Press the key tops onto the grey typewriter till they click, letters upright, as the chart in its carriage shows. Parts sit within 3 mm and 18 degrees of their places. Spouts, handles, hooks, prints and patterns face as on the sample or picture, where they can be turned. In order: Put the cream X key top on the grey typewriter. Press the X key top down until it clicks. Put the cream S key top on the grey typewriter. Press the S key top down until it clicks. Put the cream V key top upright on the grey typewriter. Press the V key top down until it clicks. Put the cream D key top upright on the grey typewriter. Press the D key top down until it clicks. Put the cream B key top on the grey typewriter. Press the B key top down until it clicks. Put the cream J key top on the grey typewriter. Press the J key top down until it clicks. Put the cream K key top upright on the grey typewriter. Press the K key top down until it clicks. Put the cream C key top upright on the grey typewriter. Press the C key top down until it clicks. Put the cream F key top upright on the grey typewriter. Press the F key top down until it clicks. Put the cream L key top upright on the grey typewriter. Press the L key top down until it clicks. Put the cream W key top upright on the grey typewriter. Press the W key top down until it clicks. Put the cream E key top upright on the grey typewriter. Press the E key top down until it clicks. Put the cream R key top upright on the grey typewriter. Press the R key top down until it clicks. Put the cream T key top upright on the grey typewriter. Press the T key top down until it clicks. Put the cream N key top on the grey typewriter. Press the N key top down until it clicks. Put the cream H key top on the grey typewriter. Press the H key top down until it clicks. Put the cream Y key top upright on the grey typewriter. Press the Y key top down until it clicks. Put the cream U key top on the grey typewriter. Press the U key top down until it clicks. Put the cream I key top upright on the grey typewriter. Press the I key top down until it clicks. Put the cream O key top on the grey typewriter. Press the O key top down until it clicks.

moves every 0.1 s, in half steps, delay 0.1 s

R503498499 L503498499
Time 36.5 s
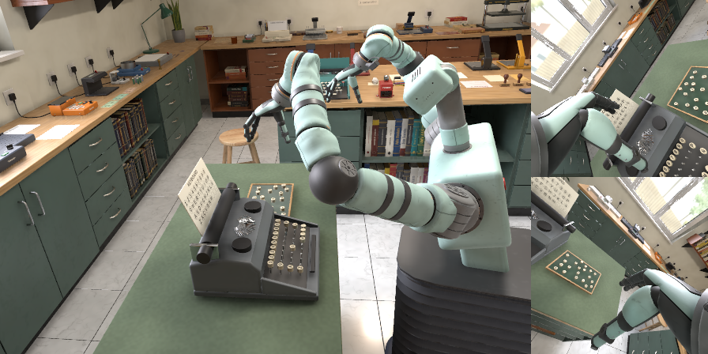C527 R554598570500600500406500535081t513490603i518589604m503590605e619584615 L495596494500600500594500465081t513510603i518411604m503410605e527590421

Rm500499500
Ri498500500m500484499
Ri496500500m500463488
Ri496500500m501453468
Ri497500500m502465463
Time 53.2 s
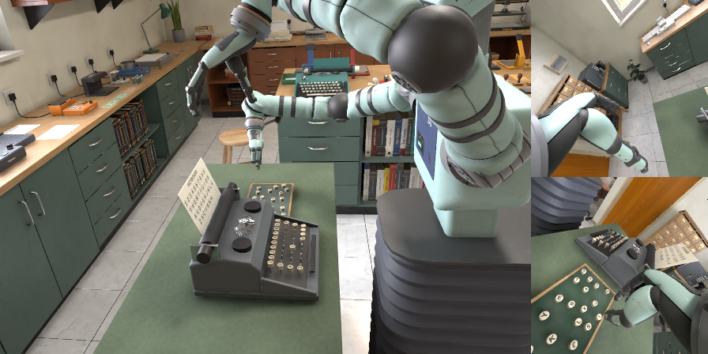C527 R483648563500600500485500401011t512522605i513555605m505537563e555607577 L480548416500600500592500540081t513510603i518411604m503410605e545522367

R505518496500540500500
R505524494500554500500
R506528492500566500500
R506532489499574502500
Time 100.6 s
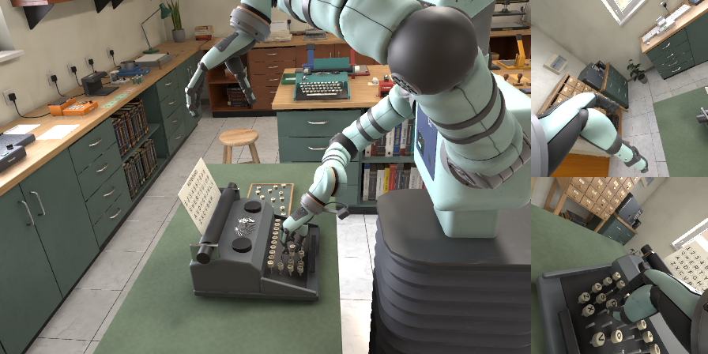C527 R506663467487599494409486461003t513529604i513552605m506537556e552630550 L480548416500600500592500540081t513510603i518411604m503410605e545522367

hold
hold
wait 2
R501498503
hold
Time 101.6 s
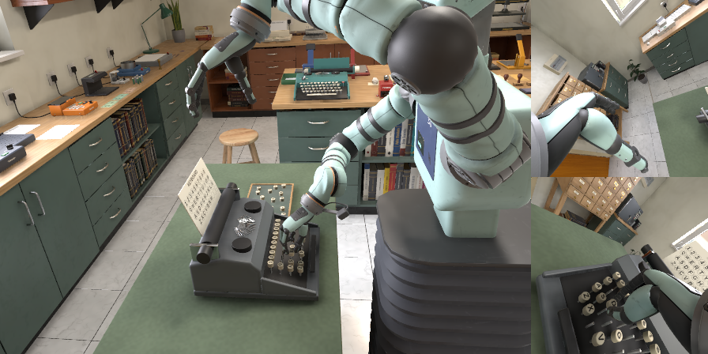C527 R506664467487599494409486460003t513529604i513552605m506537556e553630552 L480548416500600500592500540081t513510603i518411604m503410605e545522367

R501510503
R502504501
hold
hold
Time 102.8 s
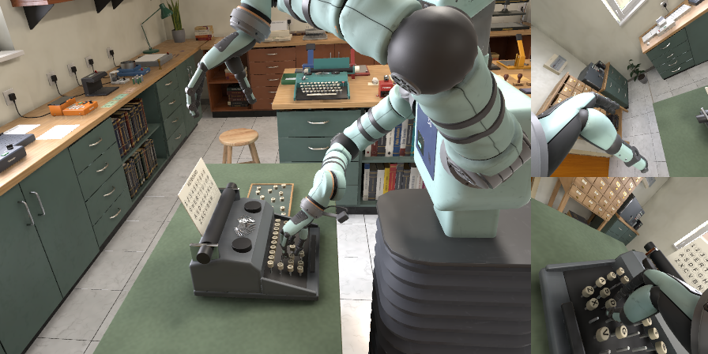C527 R506667468487599494410486459008t513525605i513555606m506537556e553631552 L480548416500600500592500540081t513510603i518411604m503410605e545522367

Rm500500504
Rm500500504
R502494501t500499500m500500504
R505482503501500498500m500500502
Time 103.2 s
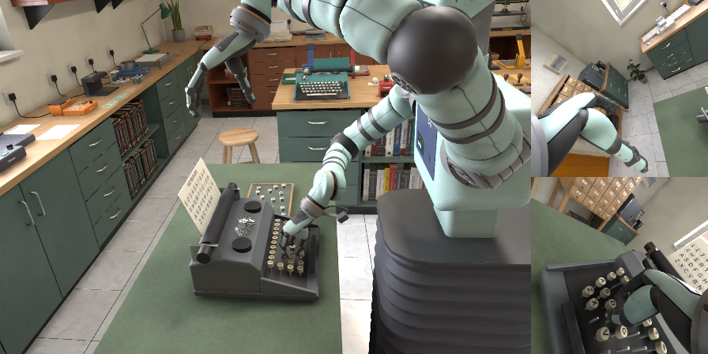C527 R506667468487599494410486459010t513523605i513556606m506537560e553630552 L480548416500600500592500540081t513510603i518411604m503410605e545522367

R509472505502500496500m500500502
R513480509504500493500
R516490513505500491500
R513496509504500493500
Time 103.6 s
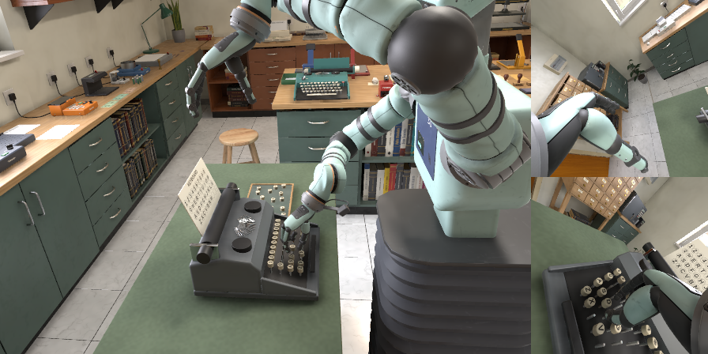C527 R508663470492600497409492459011t513523605i513556606m506536562e552629553 L480548416500600500592500540081t513510603i518411604m503410605e545522367

hold
hold
hold
R499496497497500505500t500503499i500496499
R497496494494500511500t500506499i500494499m500500498
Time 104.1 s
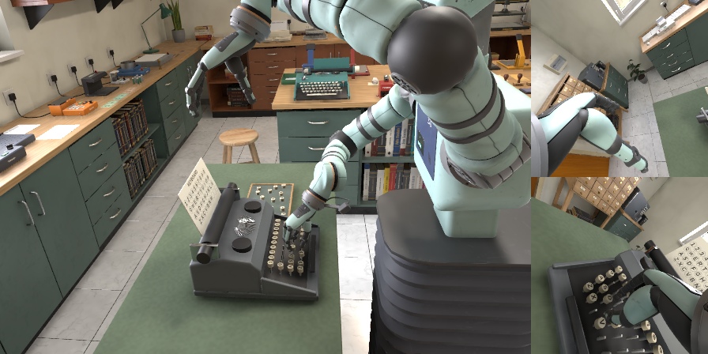C527 R509663470493600497409493459011t513523604i513556606m506536562e553629553 L480548416500600500592500540081t513510603i518411604m503410605e545522367

R494498490493502514500t500502500i500498500m499500500
R492498489493502517500t500504499i500497499m500500498
R495496493495502513500t500498501i500502501m500500501
R497496494495502509500
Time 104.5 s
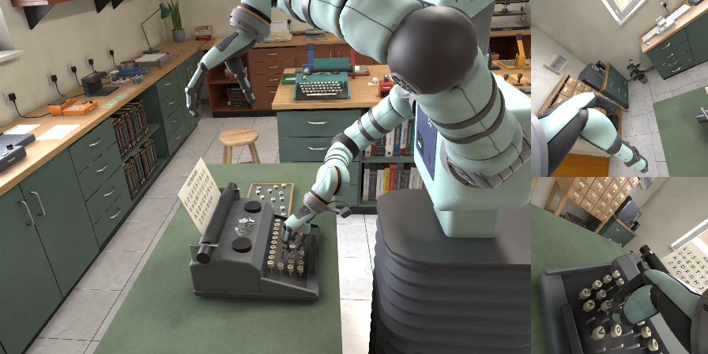C527 R507663468484598493410483460005t513527604i513552605m505536561e554631552 L480548416500600500592500540081t513510603i518411604m503410605e545522367

R499498497497500505500
Ri500501500
hold
R502496501
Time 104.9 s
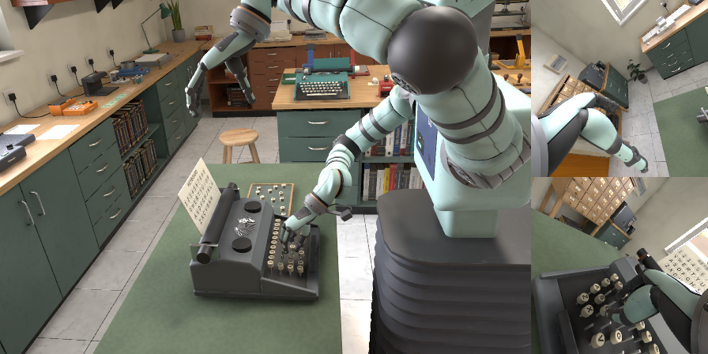C527 R506663467480598491411478461008t513525605i513554606m505536562e555632552 L480548416500600500592500540081t513510603i518411604m503410605e545522367

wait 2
R502508501
R502518501e502500501
R503518499
R502514501
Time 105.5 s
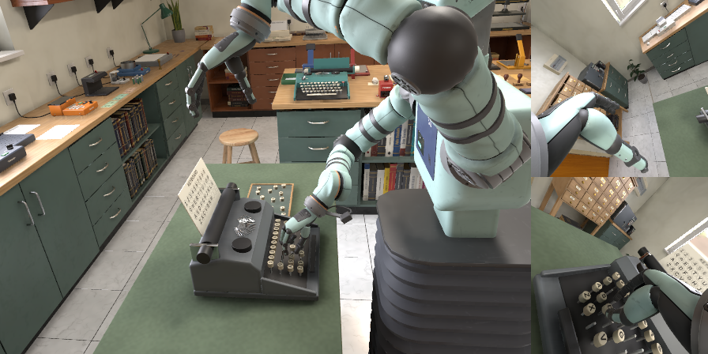C527 R506666467480598491411478461008t513525605i513554606m505536562e556632552 L480548416500600500592500540081t513510603i518411604m503410605e545522367

R502506501
hold
hold
Rt500504500i500496500
Rt500507500i500494500
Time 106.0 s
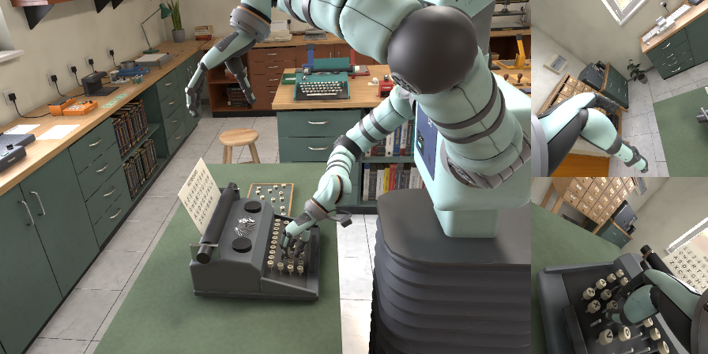C527 R506667467480598491411478461008t513525605i513554606m505536562e556633552 L480548416500600500592500540081t513510603i518411604m503410605e545522367

Ri500494500
Rt500503499i500497499
Rt500506497i501493497m500500499
Rm500500497
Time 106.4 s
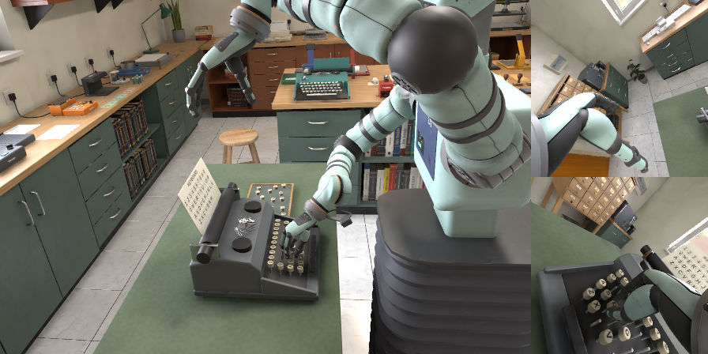C527 R506667467480598491411478461004t513527605i513551606m505536562e556633552 L480548416500600500592500540081t513510603i518411604m503410605e545522367

Rt501508498i501492498
R502498501499490502500m500500497
R501498503499478502500
R501498503500472500500i501493498m500500497
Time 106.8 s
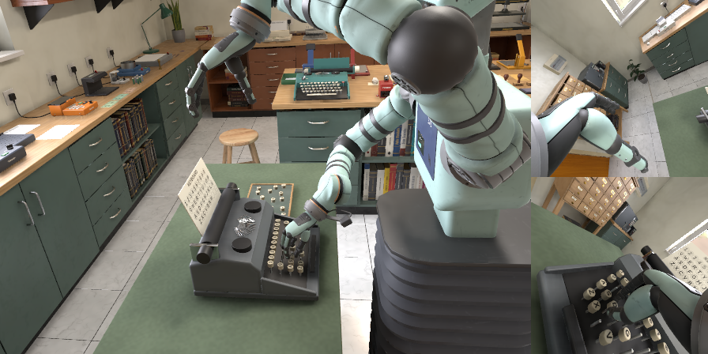C527 R506667467480597490413477456003t513528605i513550606m505537559e555630555 L480548416500600500592500540081t513510603i518411604m503410605e545522367

R501498503500474500500
R501498503500484500500
hold
hold
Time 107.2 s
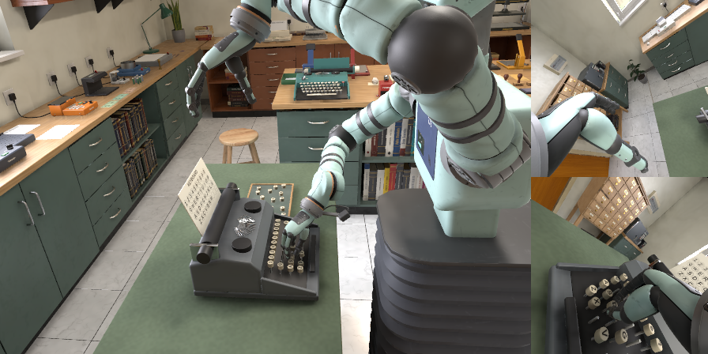C527 R506667467481597487421477443003t513528605i513551606m506537556e552626558 L480548416500600500592500540081t513510603i518411604m503410605e545522367

hold
Rt500504499i501496499
Rt501500500i500499500
Rt500499500i500501500
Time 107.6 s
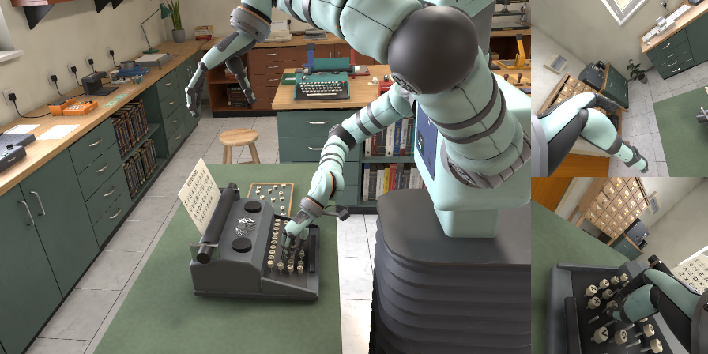C527 R506667467481597487421477444003t513528605i513551606m506537556e552626558 L480548416500600500592500540081t513510603i518411604m503410605e545522367

Rt500498500i500501500
Rt500498500i500502500
Rt500497500i500503500
Rt500497500i499503500
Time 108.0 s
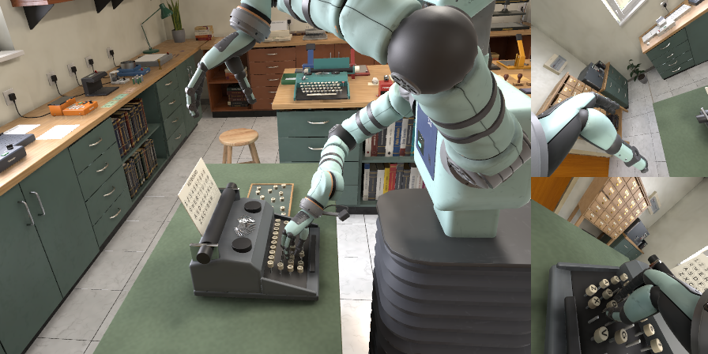C527 R506667467481597487421477444007t513526605i513553606m506537556e552626558 L480548416500600500592500540081t513510603i518411604m503410605e545522367

Rt500498500m500500502
Ri500500499m500501503
Rt499500499m500501503
R502488501m500501503
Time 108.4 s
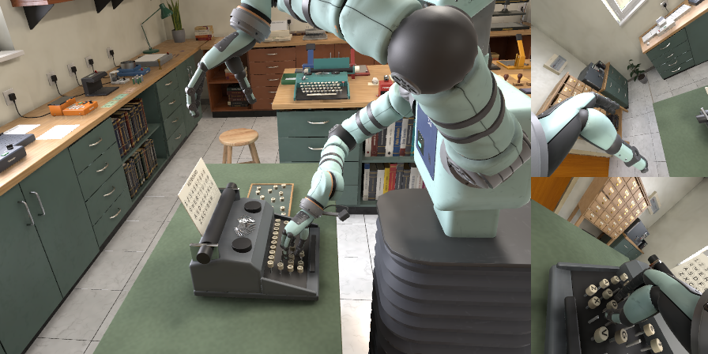C527 R506667467481597487421477444010t513524605i513555605m506537559e552626558 L480548416500600500592500540081t513510603i518411604m503410605e545522367

R504474502501498498500t500501500e484482505
R506472505505498491500e478474504
R510484512510500485500m500500501e477472501
R510492515513500484500
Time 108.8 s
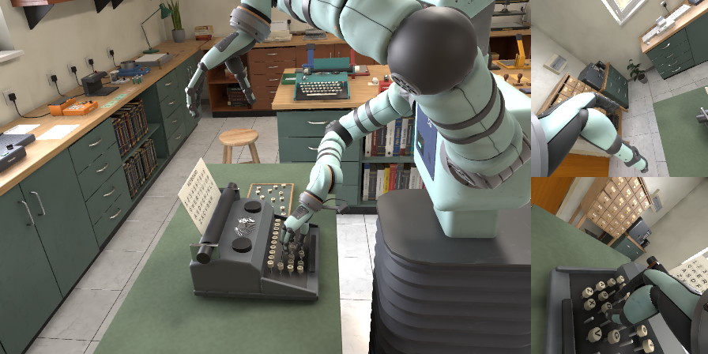C527 R507663469487599491420484442009t513524605i513555605m506538561e549621559 L480548416500600500592500540081t513510603i518411604m503410605e545522367

R510496512509500487500
R507496508505500491500m500499501
hold
hold
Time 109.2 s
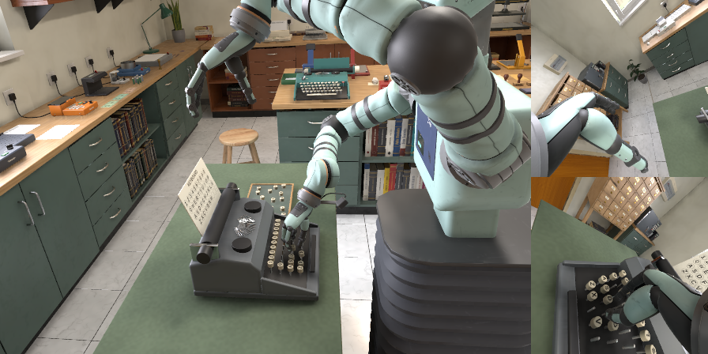C527 R508663471494600495419493442009t513524605i513555605m506537562e546618559 L480548416500600500592500540081t513510603i518411604m503410605e545522367

hold
R505504496
R507512490
R506516492
R503518499
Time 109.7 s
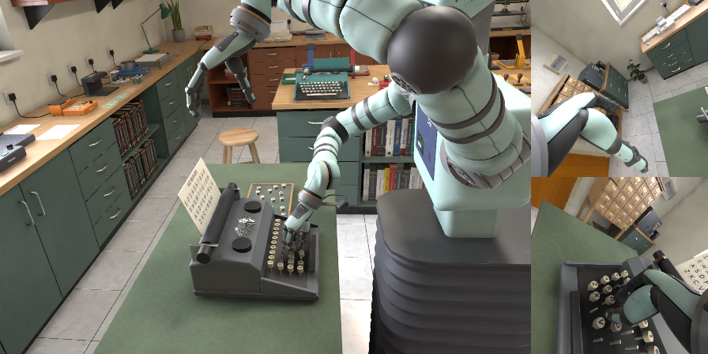C527 R509665469494600495419493442009t513524605i513555605m506537562e547620558 L480548416500600500592500540081t513510603i518411604m503410605e545522367

R502516501
R501520503503500499500
hold
hold
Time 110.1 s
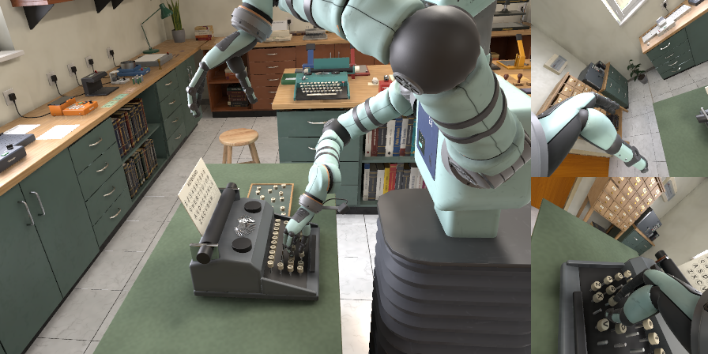C527 R509666469493600495419492442008t513524605i513553604m506537562e547621557 L481548416500600500592500540081t513510603i518411604m503410605e545522367

Ri500501502
hold
R504516505t500498500i499504502
R504502505i499506502
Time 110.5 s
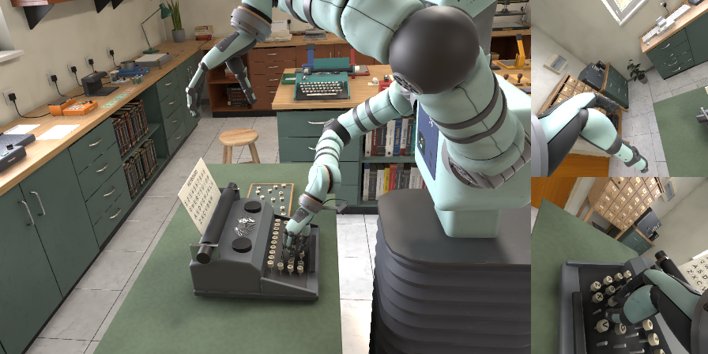C527 R509666469493600495419491442008t513524605i513552605m506537562e547621557 L480548416500600500592500540081t513510603i518411604m503410605e545522367

R503484511502504496500
R501470541502514496500i500505501
R506466575501526498500i500500499
R511478599499534497500i500498499e542480567
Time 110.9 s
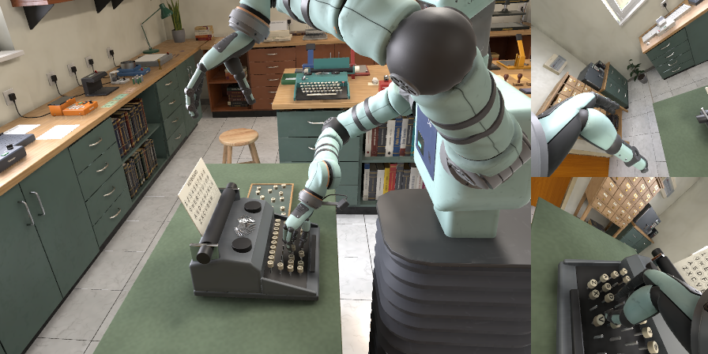C527 R509662475495600496415493448012t513523605i512558607m506537562e550619563 L479548416500600500592500540081t513510603i518411604m503410605e545522367

R511488612499538497500i500498499e550476572
R511494617500540496500
R508496617500540496500
R507496616502542496500
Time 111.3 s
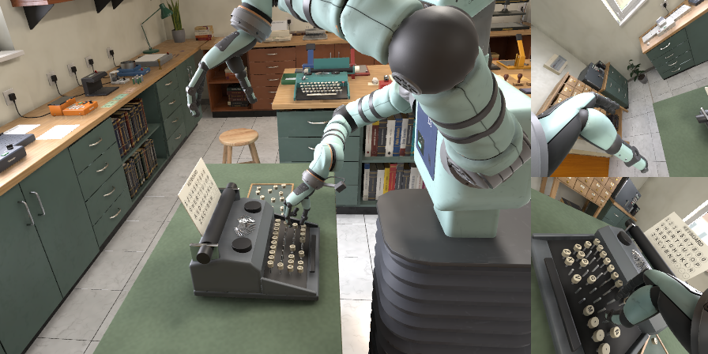C527 R511660499496600496404495474011t513523605i513556605m506537562e563613579 L480548416500600500592500540081t513510603i518411604m503410605e545522367

R505498616502542496500
R496504615501542498500e550462542
R483510613501542498500
R468520608502542496500
